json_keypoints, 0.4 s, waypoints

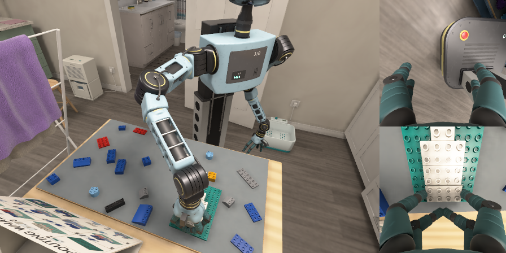R 514 -465 864, 0 0 -100, 73 68 0, 56, tips 18 -34 130, 19 38 131, -19 6 124, -19 -5 124. L 59 268 469, 0 -17 -98, 0 -98 17, 112, tips 19 66 131, 19 -66 131, -19 -66 131, -19 66 131. Base. Camera 785 -611 1499, -70 36 -62, 44 90 3
{"right": {"points": [513.4, -465.0, 984.5, 485.7, -491.2, 864.5, 541.5, -439.2, 864.5], "thumb": [18.3, -34.1, 130.4], "index": [18.6, 38.3, 131.0], "middle": [-18.6, 5.5, 123.6], "ring": [-18.6, -4.9, 123.6]}, "left": {"points": [59.2, 288.7, 587.0, 59.1, 202.9, 480.4, 58.8, 332.5, 457.4], "thumb": [18.6, 66.1, 131.1], "index": [18.6, -66.1, 131.1], "middle": [-18.6, -66.1, 131.1], "ring": [-18.6, 66.1, 131.1]}, "base": [0.0, 0.0, 0.000]}

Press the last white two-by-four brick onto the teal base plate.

{"right": {"points": [513.2, -464.2, 977.3, 490.8, -485.2, 857.3, 535.6, -443.5, 857.3], "thumb": [18.4, 0.7, 118.4], "index": [18.6, -13.9, 108.0], "middle": [-18.6, -10.4, 113.9], "ring": [-18.6, 10.9, 114.0]}, "left": {"points": [59.1, 288.8, 587.0, 59.0, 202.9, 480.4, 58.7, 332.6, 457.3], "index": [18.6, -66.1, 131.0], "middle": [-18.6, -66.1, 131.0], "ring": [-18.6, 66.1, 131.0]}}
